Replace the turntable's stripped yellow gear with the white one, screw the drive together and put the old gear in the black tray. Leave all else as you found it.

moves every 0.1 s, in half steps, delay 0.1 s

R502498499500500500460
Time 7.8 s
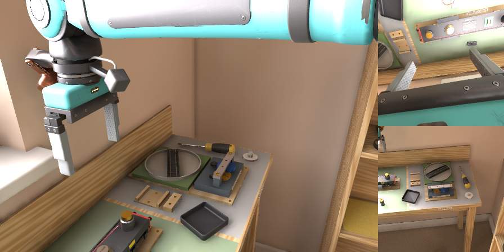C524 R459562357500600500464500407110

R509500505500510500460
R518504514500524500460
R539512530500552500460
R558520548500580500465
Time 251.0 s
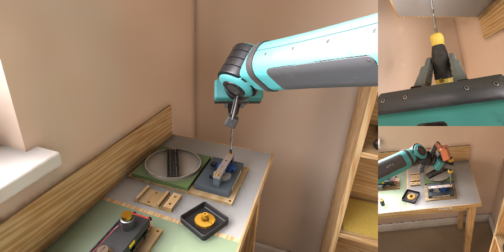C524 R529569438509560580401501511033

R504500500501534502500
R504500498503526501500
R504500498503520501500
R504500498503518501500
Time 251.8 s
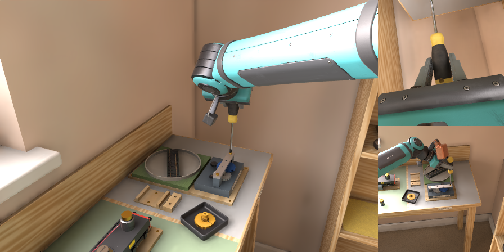C524 R530569438530560574407501537033

R502500499503530501500
R504500498501524502500
hold
hold
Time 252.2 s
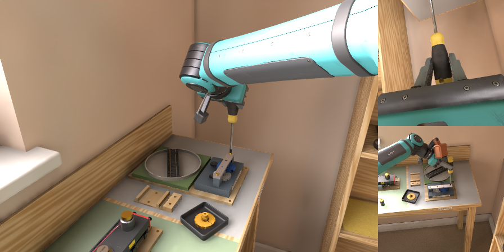C524 R530569438540560569413501550033

hold
R502500499502500499500
R502498499502494499500
R502494499500490500500
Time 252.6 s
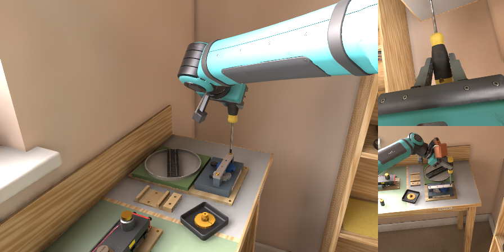C524 R530569438540560569413500550033

R502488499500488500500
R502482499500490500500
R501478497
R501482497
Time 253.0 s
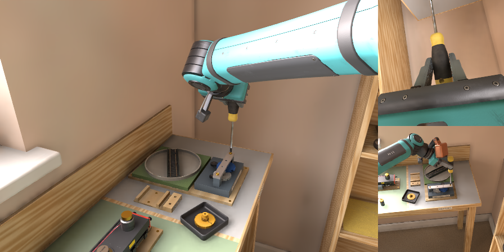C524 R530567438536560572410501544033

hold
hold
hold
R503492496
R502488499501502502500
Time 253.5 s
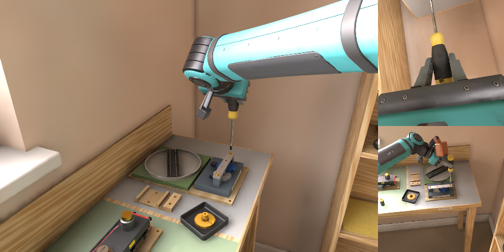C524 R530566438536560572410501544033

R502482508497506504500
R500482520492514506500
R500488538483526510500
R499496554476538516500
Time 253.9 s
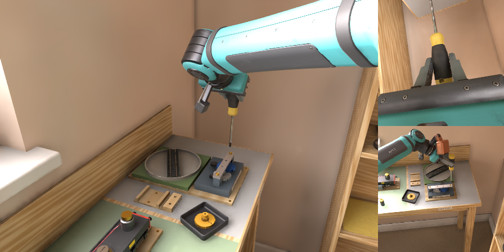C524 R530564441538564566414500551033

R502502565471546523500
R504508569468550526500
R511512566468552531500
R514518562470554534500
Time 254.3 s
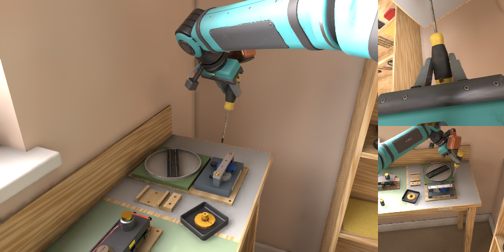C524 R530565453543580541431499573033

R518524556471554538500
R517528550473554541500
R515534541478552546500
R514538533479552550500
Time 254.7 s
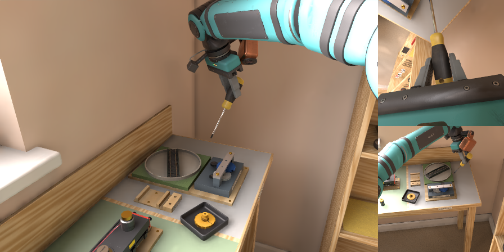C524 R533571462531594515458500591033

R511544523483552552500
R506554517485550553500
R501566511491548555500
R494578505495546555500
